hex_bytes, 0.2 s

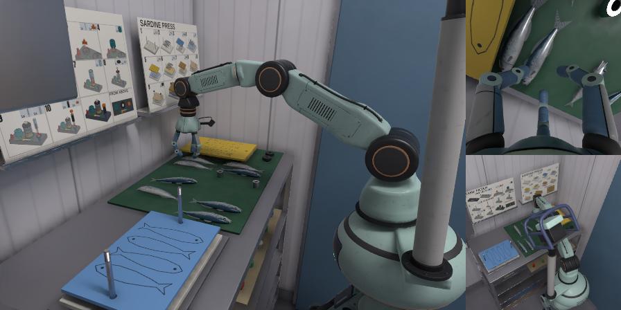R -155 407 1075, 1 100 2, -26 2 -97, 50, tips 0 -34 147, 29 17 147, -29 16 147. Base. Camera 1381, 1 36 93, 100 -4 0

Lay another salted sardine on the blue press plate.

7B07738277CA80982BA36800800800800800800800800800800800800
